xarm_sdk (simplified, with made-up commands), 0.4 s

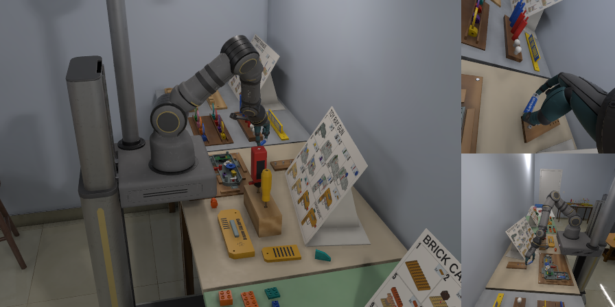R 416 268 97, 3 3 -100, 69 72 4, 29, tips 13 11 104, 13 67 105, 5 38 53. Base. Camera -38 -1317 901, 18 87 -46, 98 -21 -1
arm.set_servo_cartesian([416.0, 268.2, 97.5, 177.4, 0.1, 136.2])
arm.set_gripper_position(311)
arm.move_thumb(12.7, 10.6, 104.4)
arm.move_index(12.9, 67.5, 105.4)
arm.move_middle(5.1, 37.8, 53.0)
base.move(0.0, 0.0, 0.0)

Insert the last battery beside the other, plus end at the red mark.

arm.set_servo_cartesian([414.2, 268.0, 98.0, 177.4, 0.1, 136.2])
arm.set_gripper_position(148)
arm.move_thumb(13.5, 22.0, 103.3)
arm.move_index(13.7, 56.1, 104.3)
arm.move_middle(5.0, 37.9, 52.9)
base.move(-94.3, -34.4, 0.0)
